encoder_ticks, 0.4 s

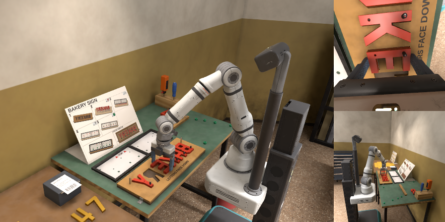R joints -53 17 117 1 46 141, 328 355 860, -1 0 -100, -100 -2 1, 95. Torso joints 373. Base. Camera -340 1349 1762, 49 -74 -45, -82 -58 6
1448,2243,3380,2055,2571,3655,95,373,0,0,2048

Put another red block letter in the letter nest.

1448,2249,3383,2055,2562,3655,85,373,0,0,2048
